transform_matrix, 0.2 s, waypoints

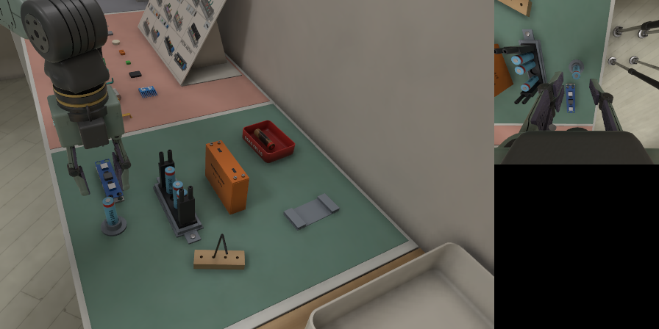R 531 7 119, 0 0 -100, -100 0 0, 46. Base. Camera 499 -463 551, 40 63 -66, 88 -47 9
matrix: 0.003 -1.000 0.002 0.531 -1.000 -0.003 0.003 0.007 -0.003 -0.002 -1.000 0.119; gripper: 0.046
base: 0.000 0.000 0.000

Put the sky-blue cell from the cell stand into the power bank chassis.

matrix: 0.003 -1.000 0.001 0.531 -1.000 -0.003 0.003 0.007 -0.003 -0.001 -1.000 0.111; gripper: 0.032
